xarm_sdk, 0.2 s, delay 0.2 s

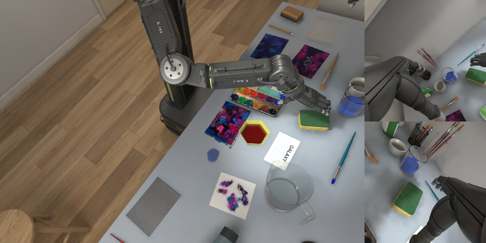R 616 -191 864, -2 0 -100, 93 38 -1, 81, tips 12 -31 89, 18 110 90, 3 111 91, -11 111 88, -26 105 70. L 564 -27 1133, 0 0 -100, -100 0 0, 81, tips 13 10 103, 18 -89 104, 3 -90 105, -11 -90 102, -24 -88 86. Camera 662 -738 1596, -41 34 -84, 80 58 -15
right.set_servo_cartesian([615.6, -190.7, 863.5, -179.2, -0.5, 112.3])
right.set_gripper_position(850)
right.move_thumb(12.2, -31.2, 89.3)
right.move_index(17.7, 109.8, 89.8)
right.move_middle(3.2, 110.6, 90.6)
right.move_ring(-10.7, 111.2, 87.9)
right.move_little(-26.1, 105.4, 69.5)
left.set_servo_cartesian([564.3, -26.8, 1133.4, 179.9, 0.1, -90.0])
left.set_gripper_position(850)
left.move_thumb(12.6, 10.3, 103.3)
left.move_index(17.8, -89.0, 104.3)
left.move_middle(3.3, -89.5, 105.2)
left.move_ring(-10.5, -90.1, 102.1)
left.move_little(-23.7, -87.9, 85.7)

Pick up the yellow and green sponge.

right.set_servo_cartesian([659.3, -149.0, 836.3, -180.1, 0.1, 115.3])
right.move_thumb(12.3, -30.9, 89.6)
right.move_index(17.6, 109.9, 90.1)
right.move_middle(3.2, 110.6, 90.3)
right.move_ring(-10.6, 111.3, 87.8)
right.move_little(-26.0, 105.6, 69.6)
left.set_servo_cartesian([564.3, -26.4, 1133.4, 179.9, 0.1, -90.0])
